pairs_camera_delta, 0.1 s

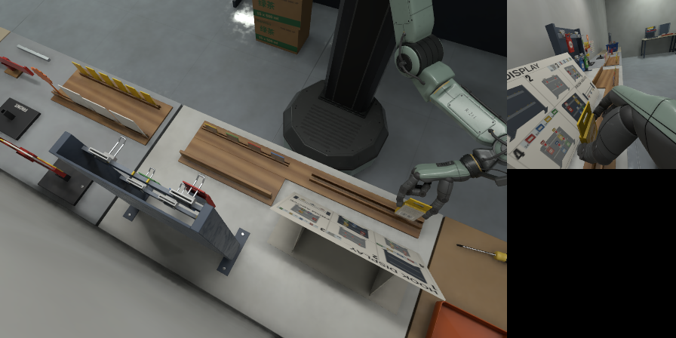R 450 107 873, -29 86 41, -88 -42 24, 34, tips 19 19 149, 19 91 150, 8 53 77, -13 50 69. Base. Camera 997, -8 -40 -91

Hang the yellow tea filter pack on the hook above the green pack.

position x=-43 y=-13 z=-17 rotation rx=-1.5 ry=-0.8 rz=+0.5 grip=-15 thumb thumb_x=+1 thumb_y=+11 thumb_z=-1 index index_x=+1 index_y=-10 index_z=-1 middle middle_x=+0 middle_y=+1 middle_z=-1 ring ring_x=+0 ring_y=+1 ring_z=-1 | base forward=+0 left=+0 turn_left=+0.0
